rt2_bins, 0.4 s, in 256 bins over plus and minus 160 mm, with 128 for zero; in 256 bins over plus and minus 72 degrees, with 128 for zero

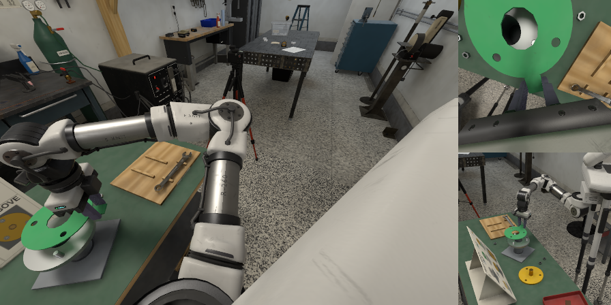R 629 99 153, 0 -1 -100, 92 -38 0, 29. Base. Camera 237 -49 575, 59 -43 -68, -59 -81 0

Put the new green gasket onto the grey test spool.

0 109 145 119 127 128 120 252 128 128 128
